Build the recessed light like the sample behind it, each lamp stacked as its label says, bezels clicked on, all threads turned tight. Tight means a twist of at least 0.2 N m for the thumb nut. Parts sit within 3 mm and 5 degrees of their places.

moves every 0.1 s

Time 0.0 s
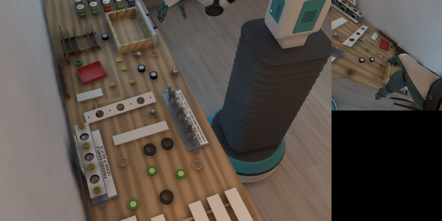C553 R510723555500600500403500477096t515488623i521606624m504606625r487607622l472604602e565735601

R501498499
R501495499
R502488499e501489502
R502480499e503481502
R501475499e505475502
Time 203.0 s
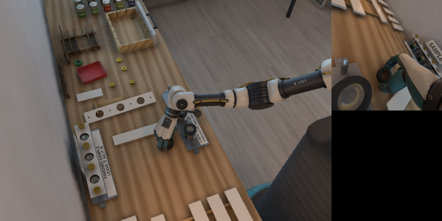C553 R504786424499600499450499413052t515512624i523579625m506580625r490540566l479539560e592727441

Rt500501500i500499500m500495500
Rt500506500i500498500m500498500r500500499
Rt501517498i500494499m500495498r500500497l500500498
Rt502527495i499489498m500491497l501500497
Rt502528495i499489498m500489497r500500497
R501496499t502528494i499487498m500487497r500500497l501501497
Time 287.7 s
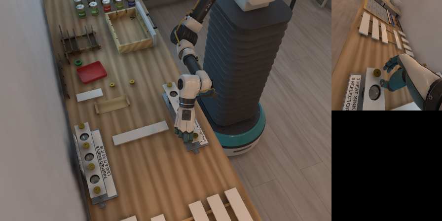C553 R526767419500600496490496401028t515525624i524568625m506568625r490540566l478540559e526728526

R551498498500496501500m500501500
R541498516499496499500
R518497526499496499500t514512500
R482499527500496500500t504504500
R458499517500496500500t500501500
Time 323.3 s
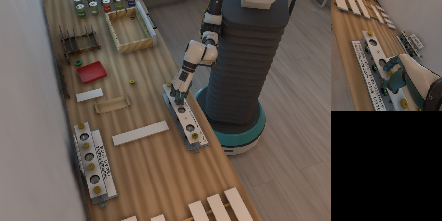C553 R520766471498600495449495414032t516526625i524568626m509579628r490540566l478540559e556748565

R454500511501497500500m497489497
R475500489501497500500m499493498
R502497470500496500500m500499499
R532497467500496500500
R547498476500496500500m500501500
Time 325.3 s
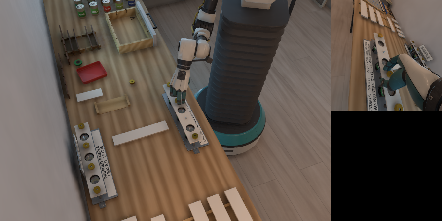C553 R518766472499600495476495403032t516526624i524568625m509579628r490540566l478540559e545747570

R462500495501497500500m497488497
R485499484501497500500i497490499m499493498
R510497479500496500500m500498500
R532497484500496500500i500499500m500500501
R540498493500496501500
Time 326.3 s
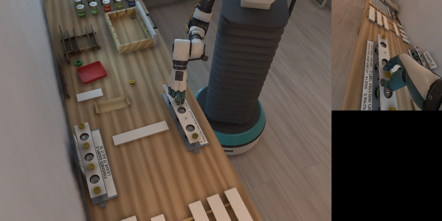C553 R517767471499600495489495401030t515526624i524568625m507575627r490540566l478540559e540746570

R467499495501497500500m499492498
R478498494m500496499
R492497496m500499500
hold
hold
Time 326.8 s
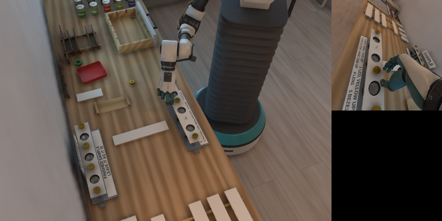C553 R507767470499600496492496400028t515525624i524568625m506568625r490540566l478540559e532742568

hold
hold
hold
R501499500
hold
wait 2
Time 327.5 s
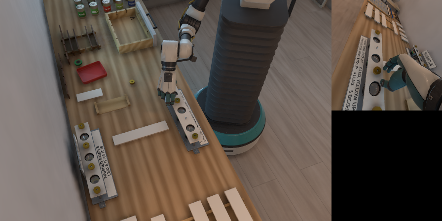C553 R507767469499600496492496400028t515525624i524568625m506568625r490540566l478540559e532742568

R511499493500498500500
R522499487500496500500
R535498490500495500500
R538498500500496500500
R530498511499496499500t506504500
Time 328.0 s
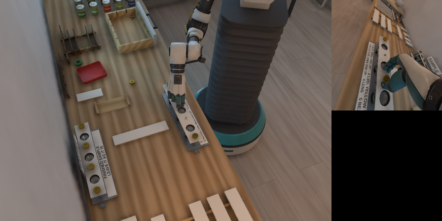C553 R520767467500600496498496400030t513522624i524568625m506568625r490540566l478540559e541744564

R512498517499496500500t506507500
R486499517500496500500t501502500
R468499510500496500500
R463499498500496500500
R470499490501496500500m499493498
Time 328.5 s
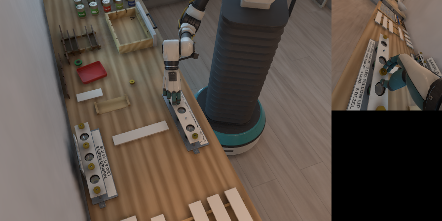C553 R511767470500600495505495400029t515526624i524571626m506569626r490540566l478540559e532742570

R496499492501497500500
R521498497500497500500
R525499501m500501500
R513499501
hold
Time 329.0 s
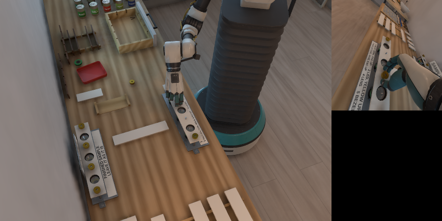C553 R515767469500600496509496400028t515525624i524568625m506569625r490540566l478540559e534743567

hold
hold
hold
Rt500505500i500496500m500495500
R502499500
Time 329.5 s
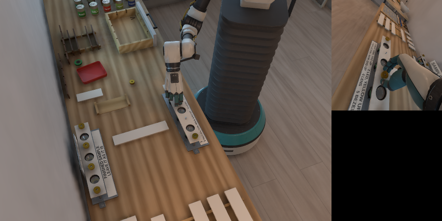C553 R515767469501600496509496400024t515527624i524566625m506566625r490540566l478540559e534743567

Ri500496500m500495500
Rt499500500m500498500
Rt502519494i499491498m500492497r500500499l500500499
Rt504538482i497482493m499483491r500500497l500500497
Rt507549471i496476489m499477487l501500497
Rt507546473m499478488r500500497
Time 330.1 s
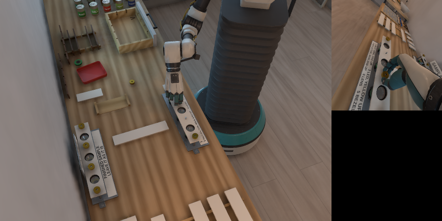C553 R515767469501600496509496400016t513532624i521563625m503562624r490540563l479540557e534743567

Rt508546473i498476489m500477488r500500497l501501498
R499498499499500501500t509545474m503478489l501501498
Rt508542477i498478491m502479490r500500497l500500498
Rt506536482i491491497m500482492r500500497l500500498
R501498498t505529488i492494498m503486494l500500498
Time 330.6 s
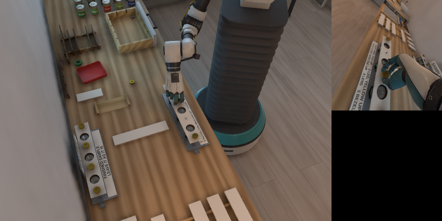C553 R515767470500600496509495401013t514533623i527559624m503563625r490540559l479540553e534743568

Rt505521492i494494497m504489495r500501497l500501498
Rt505516495i496495498m502490496l500501498
Rt505514496i497496499m501491496
R499499499500507500500i498496499r499501499l500501499
R501499499500520500500t504520493i498491497m500489495
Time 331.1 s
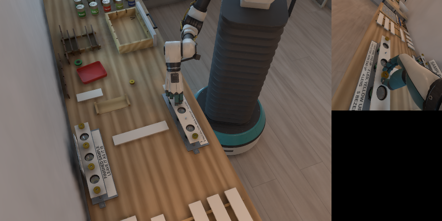C553 R515767469500600495504495400017t515530624i524563625m506564625r490541556l478542551e535743568

R501499499500531500500t504527489i498487495m499487494r499502499
R501499499500536501500t506532487i497485495m499484493
R500499499500537501500t509534484i497485494m499482491
R500499499500538501500t512535484m499481491
R499499500500538501500t512533485i497488495m499481491
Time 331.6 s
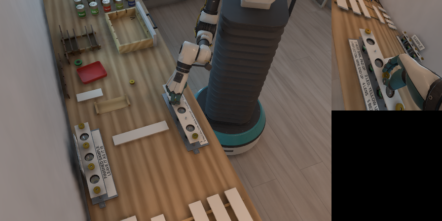C553 R516767469498600496447496415015t509532623i524559624m506565625r490543556l478542551e552747563

R498498501500537501500t513532486i497490496
R499498500500537501500t514530488m500483492
R499498500500537501500t515528489i497489496m499484493
R500498501500537501500t516526490i497490496m499485493
R500498501500537500500t517524491i498491497m498486494
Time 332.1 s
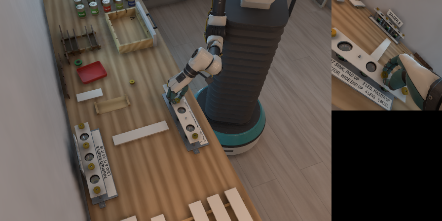C553 R515767469496600498408495461015t509532623i524563625m507561624r490543556l478542551e563744554

R502499499500537500500t516522492m499492496
R502498497500536500500t516522492i498488496
R502498496500529500500t516523492i497487496m500497499
R502498495t517524491i497485495
R502498495499505500500t518524490
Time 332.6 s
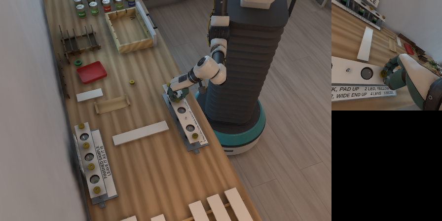C553 R515767470496600501400495504011t510534623i523564625m506557622r490543556l478542551e565739543

R501498495499501500500t518522491
Rt517520492m500498499
Rt512515495i498488496m500499499
Rt504505499i499496499m500499500
Rt499499500i500501500m500501500
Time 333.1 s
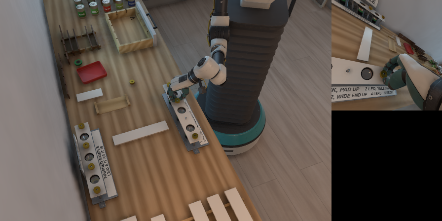C553 R515767470495600501400495505013t510533623i523565626m506557623r490543556l478542551e566739543

Rt500497500i500503500m500503500
Rt501496500i500505500m500505500
R501498496t504491501i500508500m501511502r500498504l501498503
Rt506491501i500503500m501512502r500499504l501497504
Rt506493501m501511502r500498507l500499504
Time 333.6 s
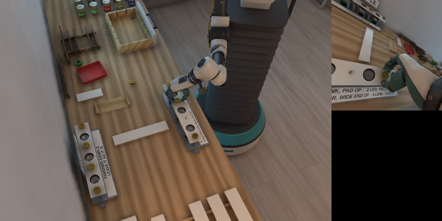C553 R515767468496600500400496505031t513524624i523572626m506569624r490541559l479540554e566738542

R501499501500496500500t505495501m500504501l500499502
R501498502500476500500t504497501m500499501r500499505l500500502
R501497502500454500500r500500502
R501497503500441500500t501499500r500500502l501500502
R501497502500437500500t500501500
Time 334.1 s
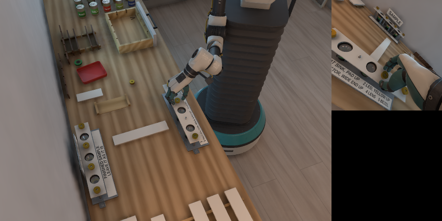C553 R515767469497600498415497447035t518520625i523570625m506570626r490540565l478539557e563744553

R500497501499440501500t498502500r500500501l500500502
R501497500499443500500t498503500r500500501l500500502
R501499500499445500500t498502500
R501499500499445500500
R501499501499455500500
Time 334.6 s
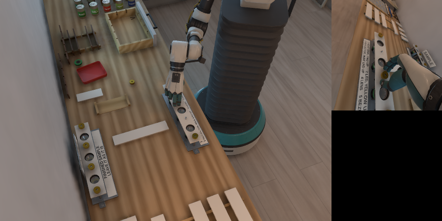C553 R515767469499600496495496400032t516523625i523570625m506570626r490540566l478539559e541745566

R501499501500474499500
hold
Rt499500500
hold
Rt500505500i500495500m500495500
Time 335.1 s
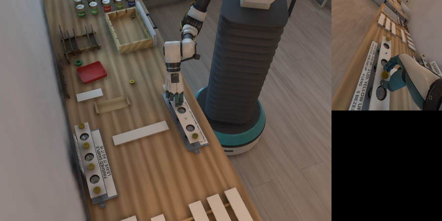C553 R515767469500600496509496400031t515523625i523570625m506570626r490540566l478539559e534743567

R501499500t500506500m500494500
Ri500495500m500494500
R502500500t500506500i500495500m500495500
Rt501507498i500496499m500496498
Rt503527490i499488496m499487494r500500498l501500498
Rt506542478i497480492m499479489r500500497
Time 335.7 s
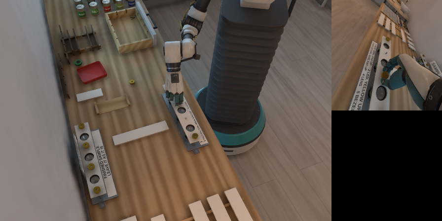C553 R515767469500600496509496400018t515530624i523563625m506564625r490540566l478539559e534743567

Rt506543477i497480491m499478489l501500497
Rt506543476i497478490m499477488r500500497
Rt505542478i497478491r500500497l501500498
R502499500499501500500t504539481i497481493m497479490l501501498
R501498499499512500500t504533484i496485494m505485493r500500497l500500498
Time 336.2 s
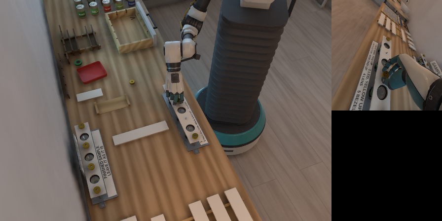C553 R515767469500600496509496400013t515533624i525561624m499560624r490540562l479540555e534743568

R501498498500525500500t504528488i496487495m506487494l500500498
R501498498500534500500t503524491i496489496m503488495r500501497l500500498
R502499498500537501500t503520493i496491497m501489496r500501497l500501498
R502499499500537501500t505518494i498492497m500491496
R501499500500537501500t508517495i498494498m500491496r500501498l500501499
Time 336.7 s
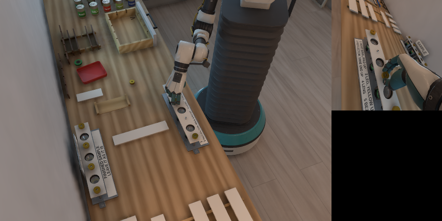C553 R516767469498600496459496409016t508531623i524561625m506564626r490541558l478541552e550747564

R500499500500537500500t511516496i498495499l500501499
R500498500500537500500t514520494i498492498m500487495r500501499
R502498499500536500500t515526490i497486495m500486494r500502499
R502498499500536501500m500487495
R504498497500536501500t516523491m499492496
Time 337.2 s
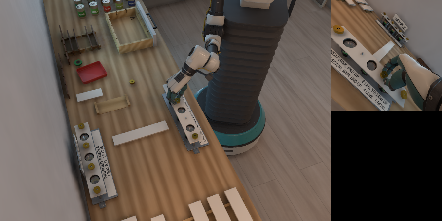C553 R514767470496600498414496450012t507534623i524563625m507559624r490543556l478542551e562745555

R504498497500534500500t517521493i498486495m499494497
R504497496499524500500t518519493i498487495m499496498
R503497495499511500500t516513496i498490496m500499500
Rt513506499i498495498m500503501
Rt514508498i498492497m500501500
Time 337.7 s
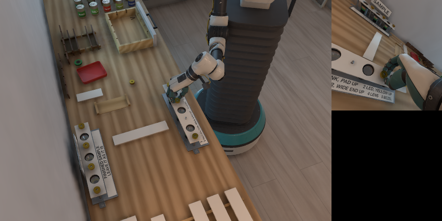C553 R515768470495600500402495481012t507534622i523564625m506559624r490543556l478542551e565742548

Rt516513496i498489496m500498499
Rt509508498i499493498m500498499
Rt500501500i500499500m500499500
Rt500498500i500502500m500502500
Rt500496500i500504500m500504500
Rt504490501i500509500m500510501r500499502l500499501
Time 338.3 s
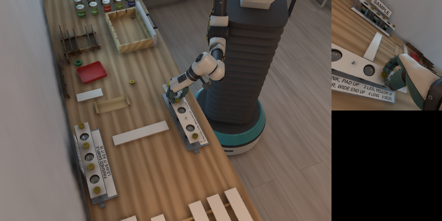C553 R515767469495600499402495481018t505531623i523566625m506562624r490543556l478542551e565742548

Rt507485501i500511500m501515501r500498504l500499504
Rt508487501i500507500m501515500r500499503l500499503
Rt507491501m501507500r500499506l501499505
Rt504498500m500500501l500500503
Rt501501500i501500500l500500503
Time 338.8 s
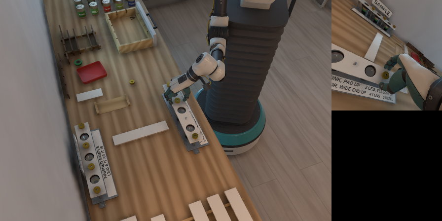C553 R515767468496600499402495481045t515516624i523576625m507577625r490541563l478540556e565741548

R501495502t500502500m500498500r500500502l500500502
R500488502r500500502
R493482507
R480480516l501500501
R468484527r500499501
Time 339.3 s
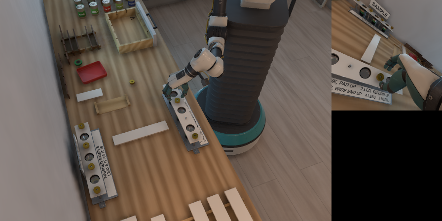C553 R512762471496600499402495481042t516518624i524576625m507575625r490541565l478540559e562742548

R460490534l500499501
R457496537l500499501
R456498538500501500500
R456498537
R456497537
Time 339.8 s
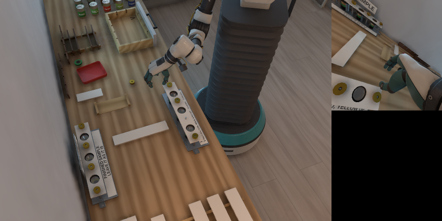C553 R490760489496600499402496481042t516518624i524576625m507575625r490540566l479539560e540744564

R457498536
R456498537
R456500536
R456505536
R463515531500501500500
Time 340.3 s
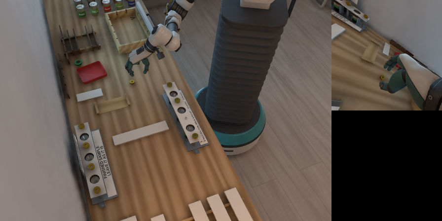C553 R468761507496600499402496481042t516518624i524576625m507575625r490540566l479539560e513733589

R474527522
R486531513
R494526505
R499516501
R501508500
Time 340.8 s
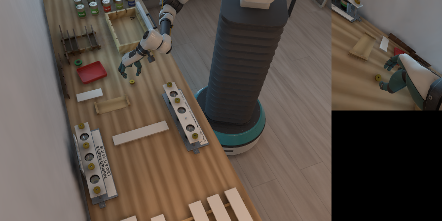C553 R460774513496600499402496482042t516518624i524576625m507575625r490540566l479539560e511730596

R501502500
hold
hold
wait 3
R501498499
hold
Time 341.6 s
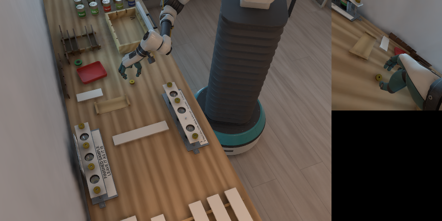C553 R460775513496600499402496482042t516518624i524576625m507575625r490540566l479539560e511731596

hold
hold
R502510500t499505500i500495500m500495500
R502521499
R501525499
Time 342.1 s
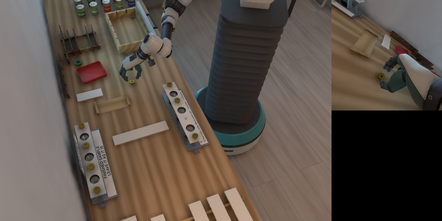C553 R460780513496600499402496482034t515521624i524571625m507571625r490540566l479539560e514733595

R501520499t500504500i499498500
R501513500t502518496i499491498m499492497r500501498l500501498
R501508500t501505499i499497499m500497499r499500500l500500499
R501503500t500497501i500501501m500502501l501500500
Rt499492502i501505501r500500501l500500501
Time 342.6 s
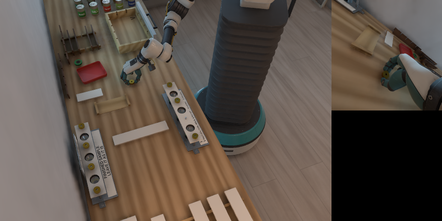C553 R460786513496600499402495482025t516529623i523568625m506569625r490540566l479539559e517736593

R501500500t499492502
Rt499492501i500501500
Rt499492501
Rt499502501i500495500m500495500
Rt500503501
Ri500495500m500495500
